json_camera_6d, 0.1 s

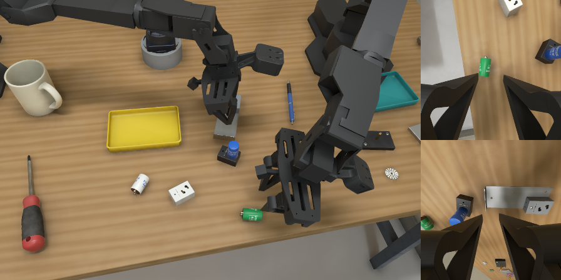R 38 -48 671, 23 66 72, 11 -75 65, 24. L 96 99 577, -31 53 79, 1 -83 56, 36. Camera 580, 2 -58 -81
{"right": {"position": [0.038, -0.048, 0.671], "rotation": [-0.966, 0.074, 0.246, 0.108, -0.750, 0.652], "gripper": 0.024}, "left": {"position": [0.096, 0.099, 0.577], "rotation": [-0.950, -0.178, -0.256, 0.007, -0.832, 0.555], "gripper": 0.036}}

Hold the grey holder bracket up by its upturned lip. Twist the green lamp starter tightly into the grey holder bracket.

{"right": {"position": [0.038, -0.045, 0.675], "rotation": [-0.966, 0.074, 0.246, 0.108, -0.750, 0.652], "gripper": 0.024}, "left": {"position": [0.096, 0.101, 0.580], "rotation": [-0.951, -0.176, -0.255, 0.006, -0.834, 0.552], "gripper": 0.036}}
